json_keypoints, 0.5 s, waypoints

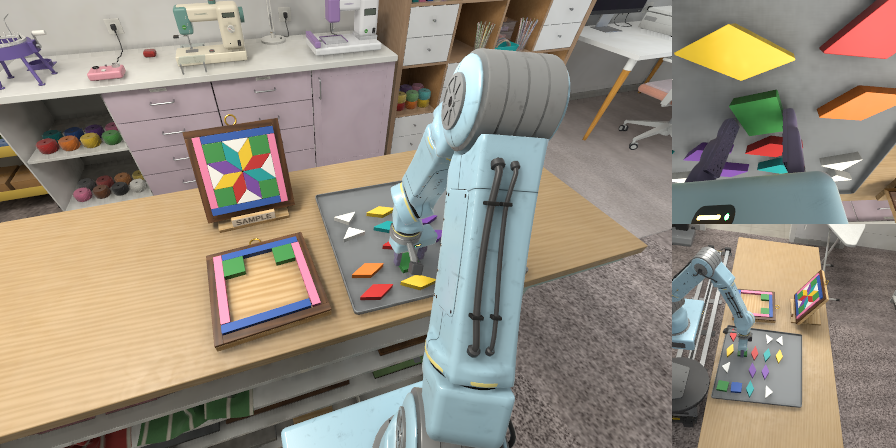R 443 -133 889, 0 0 -100, -3 100 0, 54. Base. Head -17 45. Camera 18 161 1506, 68 -21 -71, -29 -96 0
{"arm": {"points": [443.6, -133.6, 1009.0, 444.2, -170.5, 889.0, 442.0, -96.3, 889.1]}, "base": [0.0, 0.0, 0.000], "head": [-0.297, 0.784]}

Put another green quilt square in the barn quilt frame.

{"arm": {"points": [443.3, -133.8, 1005.9, 443.9, -164.8, 885.9, 442.0, -102.6, 886.0]}, "base": [0.0, 0.1, 0.000]}
